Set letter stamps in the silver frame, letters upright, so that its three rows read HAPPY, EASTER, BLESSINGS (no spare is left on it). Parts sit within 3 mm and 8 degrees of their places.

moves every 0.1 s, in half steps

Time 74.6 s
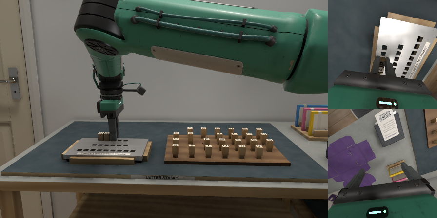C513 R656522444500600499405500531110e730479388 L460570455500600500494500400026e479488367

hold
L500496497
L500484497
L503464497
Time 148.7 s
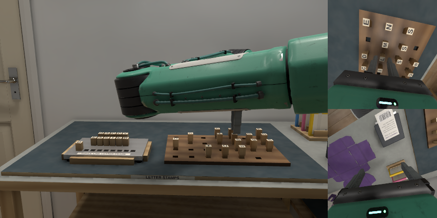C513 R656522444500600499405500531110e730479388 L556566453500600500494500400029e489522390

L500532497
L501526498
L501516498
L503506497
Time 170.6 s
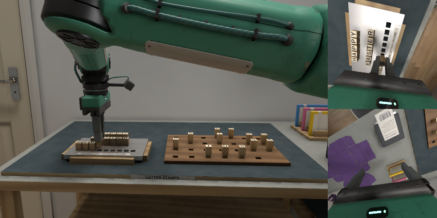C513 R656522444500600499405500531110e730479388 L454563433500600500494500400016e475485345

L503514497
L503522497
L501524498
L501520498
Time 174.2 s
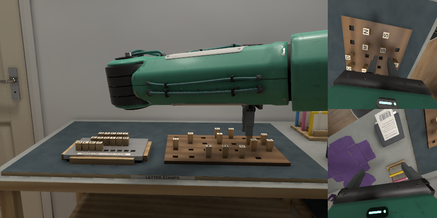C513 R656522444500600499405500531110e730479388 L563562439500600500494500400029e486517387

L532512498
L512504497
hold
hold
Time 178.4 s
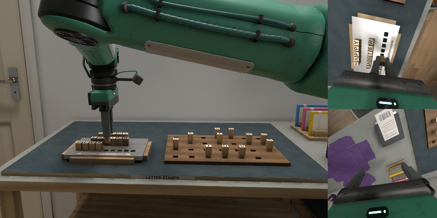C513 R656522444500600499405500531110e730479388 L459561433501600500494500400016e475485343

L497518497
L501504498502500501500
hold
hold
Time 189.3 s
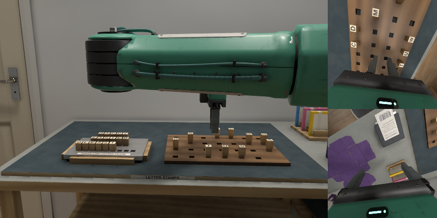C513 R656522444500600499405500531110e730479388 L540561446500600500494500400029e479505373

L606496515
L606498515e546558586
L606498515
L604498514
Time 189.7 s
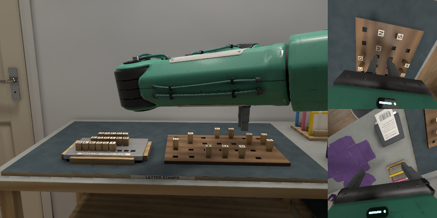C513 R656522444500600499405500531110e730479388 L563561450500600500494500400029e489518391

L600502513
L582506509
L555512505
L529510503
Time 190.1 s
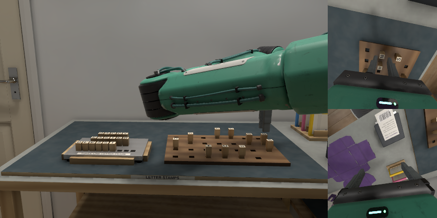C513 R657522444500600499405500531110e730479388 L578563452499600500494500400029e501526404

L510504500
hold
hold
hold
L503514497498500499500
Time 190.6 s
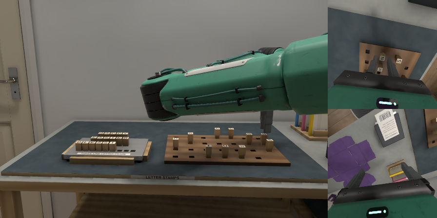C513 R656522444500600499405500531110e730478388 L579564452500600500494500400029e502527405

L503528497
L500530497
L500526497
L501516498
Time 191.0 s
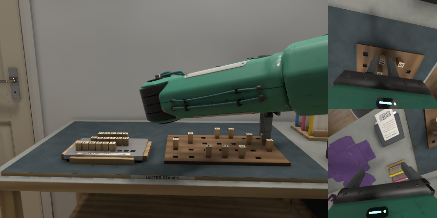C513 R656522444500600499405500531110e730479388 L579570452500600499494499400029e501529404

L501506498
L503500497
hold
L501498498500500500471
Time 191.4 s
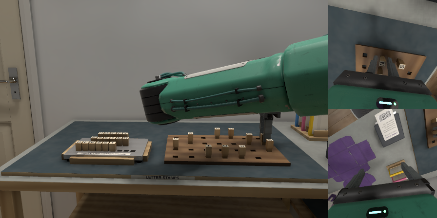C513 R656522444500600499405500531110e730479388 L579571452500600500494500400029e501529404

hold
hold
hold
L501496496
hold
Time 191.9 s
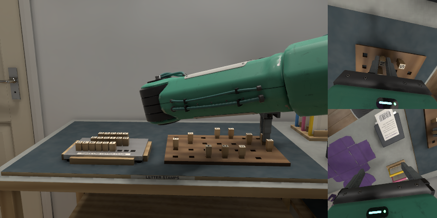C513 R656522444500600499405500531110e730479388 L579571452500600499494499400016e501529404

hold
L501498498
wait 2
L503476497
L497452497
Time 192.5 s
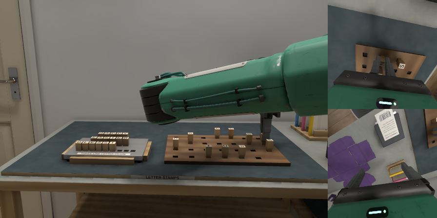C513 R656522444500600499405500531110e730479388 L579570452500600499494499400016e501529404

L477434494
L450430488
L421448483502500501500
L403472481
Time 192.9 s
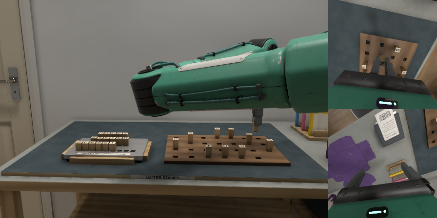C513 R656522444500600499405500531110e730478388 L569557450500600500494500400016e495522398

L395490477
L394496479
L395498480
L395498480
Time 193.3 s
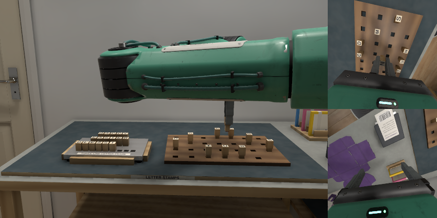C513 R656522444500600499405500531110e730479388 L546556446500600500494500400016e482510379

L395498477
L395498477e476444422
L394498479e482456427
L395498480e488458434
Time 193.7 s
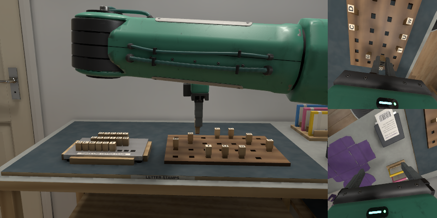C513 R656522444500600499405500531110e730479388 L522556442500600500494500400016e476497361

L395498480e493456441
L395498480e497462449
L394496479e499470456
L394498479e500476462
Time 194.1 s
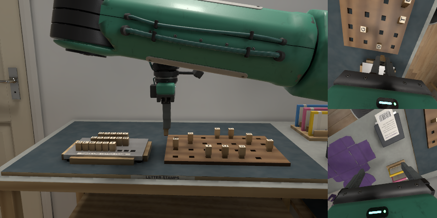C513 R656522444500600499405500531110e730479388 L499556438501600500494500400016e475488348

L394498479e501482467
L395500480e500490474
L403512481e500496484
L414524482e499502494
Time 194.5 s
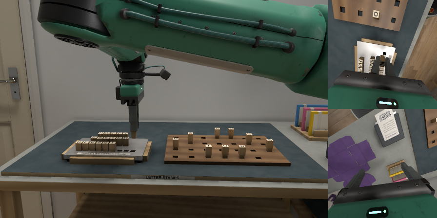C513 R656522444500600499405500531110e730479388 L476557434501600500494500400016e475485342

L444530486
L477530494
L495518496
hold
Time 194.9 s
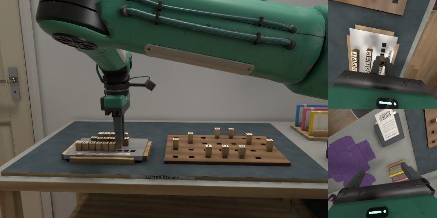C513 R656522444500600499405500531110e730479388 L468564432500600500494500400016e475486342

hold
L501496498
L501498498
L501506498
L501512498
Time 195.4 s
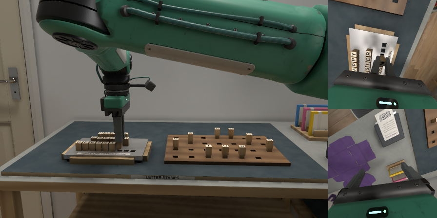C513 R656522444500600499405500531110e730479388 L468564432500600500494500400016e475486342

L501520498
L503524497
L503522497
L503516497
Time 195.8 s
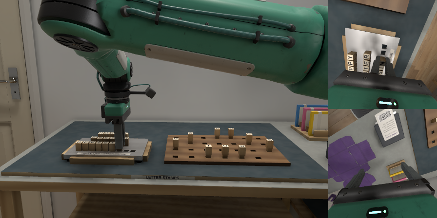C513 R656522444500600499405500531110e730479388 L468569432500600500494500400016e475486343

L501508498
hold
hold
L501500498500500500513
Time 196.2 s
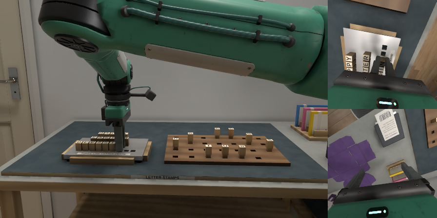C513 R656522444500600499405500531110e730479388 L468570432500600500494500400016e475487344

hold
hold
hold
L501492496
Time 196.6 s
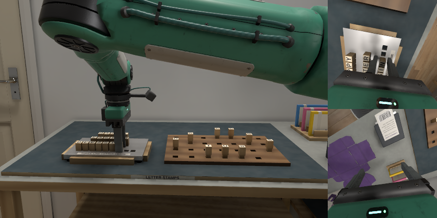C513 R656522444500600499405500531110e730479388 L468571432500600499494499400029e475487344

L503476497
L507458501
L536452513
L568458527
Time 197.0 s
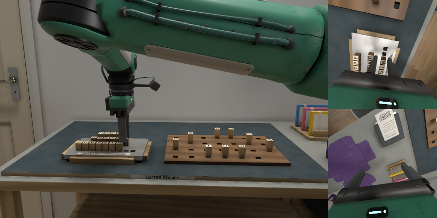C513 R656522444500600499405500531110e730479388 L473563434500600500494500400029e475486343

L589476536
L597490539
L598498540
L597498539
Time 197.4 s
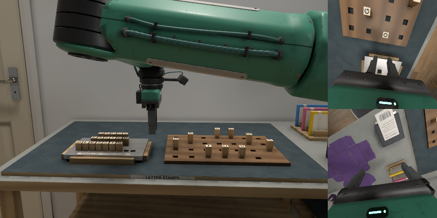C513 R656522444500600499405500531110e730479388 L494561443500600499494499400029e475490352

L600496539
L600498539
L595500538
L585504535
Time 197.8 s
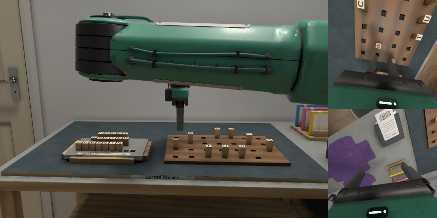C513 R656522444500600499405500531110e730479388 L515562452500600499494499400029e477500366

L562508524
L538510513
L517506504
L506500499
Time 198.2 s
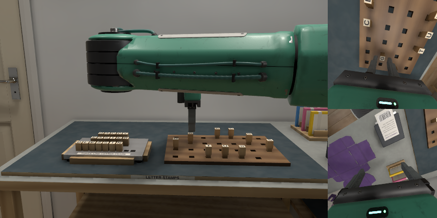C513 R656522444500600499405500531110e730479388 L522564456500600500494500400029e479506373

hold
hold
L500514497
L500530497
L501532496
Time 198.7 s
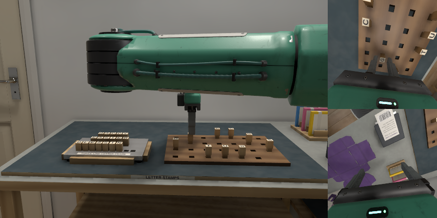C513 R656522444500600499405500531110e730479388 L521567456500600499494499400029e479506373

L503524497
L500514497
L501506498
hold
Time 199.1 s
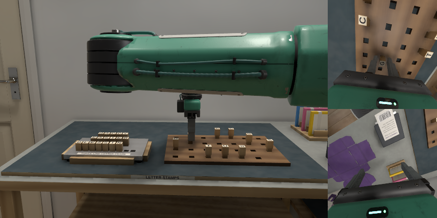C513 R656522444500600499405500531110e730479388 L521571455500600500494500400029e479506373

hold
L500498497501500498471
hold
hold
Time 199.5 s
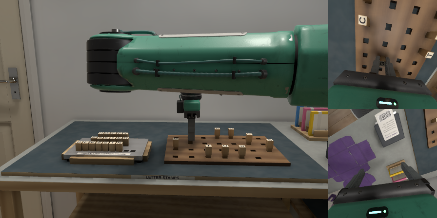C513 R656522444500600499405500531110e730479388 L521571455501600500494500400016e479506373

hold
hold
hold
L503474497
L498452496
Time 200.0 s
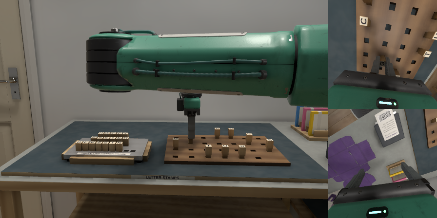C513 R656522444500600499405500531110e730479388 L521568455501600500494500400016e479506373

L476434486
L452430474
L428448462
L411474454e486460435
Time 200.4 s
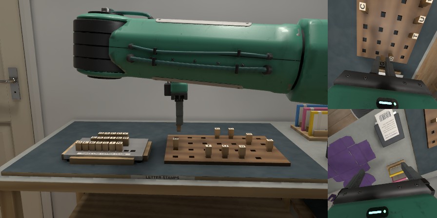C513 R656522444500600499405500531110e730479388 L509557449501600500494500400016e477499364

L404492451499500502500
L404498451
L402500450
L404500451
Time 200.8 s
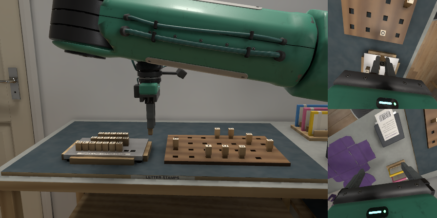C513 R656522444500600499405500531110e730479388 L488556439501600500494500400016e475489349

L411510454
L422524460502500501500
L448532472
L478530485
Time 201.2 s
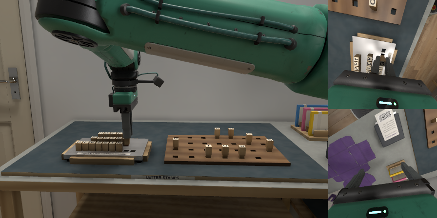C513 R656522444500600499405500531110e730479388 L474562432501600500494500400016e475485341

L494518495
hold
hold
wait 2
L503504497
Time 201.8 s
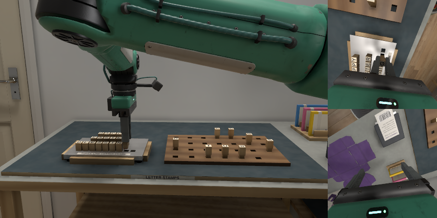C513 R656522444500600499405500531110e730479388 L473564432500600500494500400016e475485341

L503514497
L501522498
L501524498
L501520498
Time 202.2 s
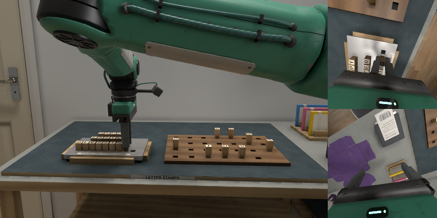C513 R656522444500600499405500531110e730479388 L473568432500600500494500400016e475485343

L503516497
L503508497
hold
hold
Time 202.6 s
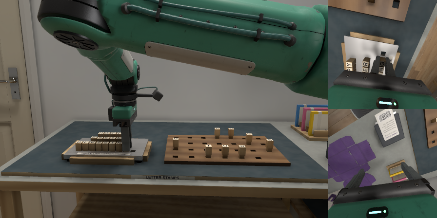C513 R656522444500600499405500531110e730479388 L473571432500600500494500400016e475486343

L501500498500500500513
hold
L501498498
hold
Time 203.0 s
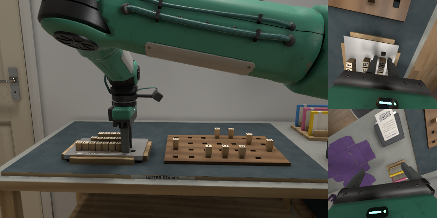C513 R656522444500600499405500531110e730479388 L473571432500600500494500400029e475486343

L503484497
L503466497e498506496
L524454499
L560454502
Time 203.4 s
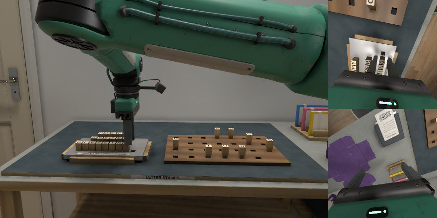C513 R656522444500600499405500531110e730479388 L477564432500600500494500400029e475486342

L588466502
L603484503
L606496503
L607498504
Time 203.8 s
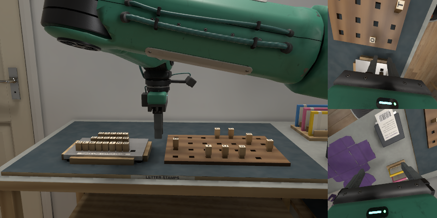C513 R657522444500600499405500531110e730479388 L499561433500600500494500400029e475486344

L606498503
L608498502
L607496504
L607496504
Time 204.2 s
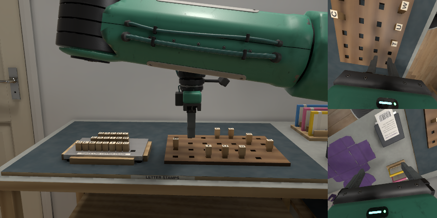C513 R656522444500600499405500531110e730479388 L522561435500600500494500400029e475491354

L606498503498500499500
L606498503
L607498504
L608498502
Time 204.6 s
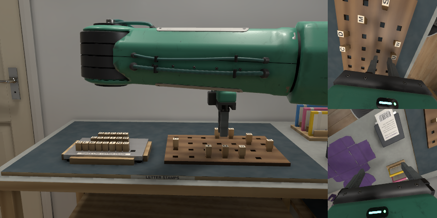C513 R656522444500600499405500531110e730479388 L545561436500600500494500400029e478502369

L607498504
L607496504
L604498504e551560590
L600502503e555548585
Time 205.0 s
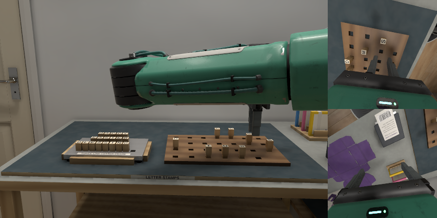C513 R656522444500600499405500531110e730478388 L568561438500600500494500400029e487517388

L583506502e553542571
L555510498
L530510498
hold
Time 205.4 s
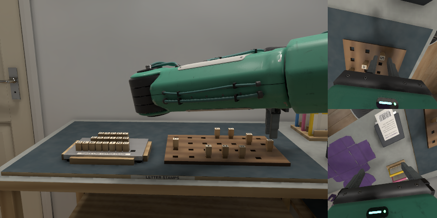C513 R656522444500600499405500531110e730479388 L578564438500600500494500400029e495523399

hold
hold
hold
L503514497
L501528498
